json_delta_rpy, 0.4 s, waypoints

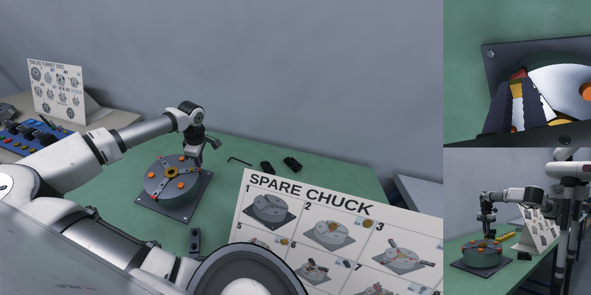R 577 251 155, 0 0 -100, -99 -15 0, 13. Base. Camera 247 29 614, 67 25 -70, 35 -94 0

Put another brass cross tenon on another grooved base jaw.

{"arm": {"position": {"x": -15.4, "y": 120.3, "z": 1.5}, "rotation": {"roll": 0.4, "pitch": 0.1, "yaw": 38.4}, "grip": 0.00}, "base": {"forward": -0.7, "left": -0.2, "turn_left": 0.0}}
